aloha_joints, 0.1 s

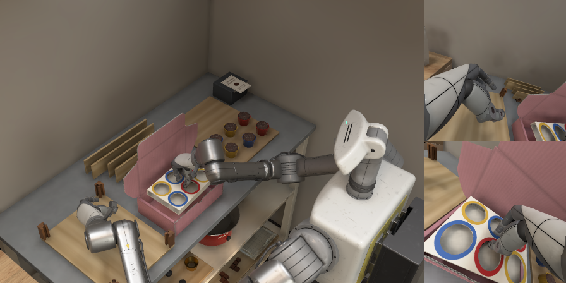R joints 47 12 -46 102 12 -101 60, 652 13 115, 0 0 -100, 100 1 0, 0, tips 17 39 134, 18 57 135, 7 48 69, -12 46 62. L joints 26 56 -17 107 65 -44 67, 714 308 210, 22 -80 -56, -97 -26 -1, 34, tips 13 -16 134, 16 -85 136, 6 -47 80, -11 -44 72. Torso joints 764. Base. Camera -221 997 1501, 45 -59 -67, -78 -63 4
[0.449, 0.983, -0.288, 1.862, 1.129, -0.771, 1.171, 0.33, 0.013, -0.016, 0.134, 0.016, -0.085, 0.136, 0.006, -0.047, 0.080, -0.011, -0.044, 0.072, 0.818, 0.214, -0.800, 1.774, 0.215, -1.757, 1.044, 0.00, 0.017, 0.039, 0.134, 0.018, 0.057, 0.135, 0.007, 0.048, 0.069, -0.012, 0.046, 0.062, 0.764, 0.000, 0.000, 0.000]

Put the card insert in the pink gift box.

[0.449, 0.983, -0.289, 1.862, 1.130, -0.771, 1.170, 0.33, 0.013, -0.016, 0.134, 0.016, -0.086, 0.136, 0.006, -0.047, 0.080, -0.011, -0.043, 0.071, 0.817, 0.215, -0.798, 1.773, 0.217, -1.752, 1.043, 0.00, 0.016, 0.043, 0.133, 0.018, 0.054, 0.134, 0.007, 0.048, 0.072, -0.011, 0.045, 0.064, 0.764, 0.000, 0.000, 0.000]
